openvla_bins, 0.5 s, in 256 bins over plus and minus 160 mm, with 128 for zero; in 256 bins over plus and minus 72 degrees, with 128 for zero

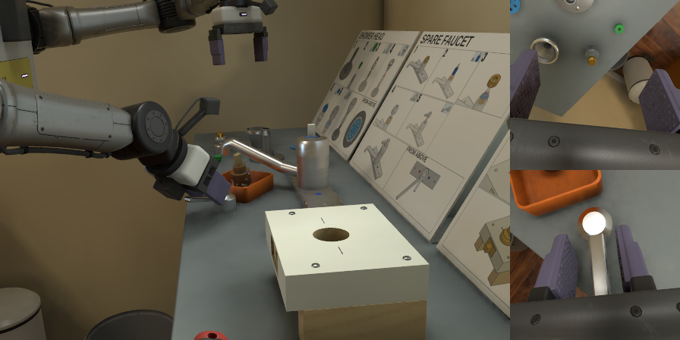R -72 30 848, 51 48 71, 76 13 -64, 38. L -32 -241 1142, 8 98 21, -85 18 -50, 94. Camera 294, -4 -96 -26

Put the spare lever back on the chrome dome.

128 131 129 128 128 128 0 128 128 128 128 128 128 255
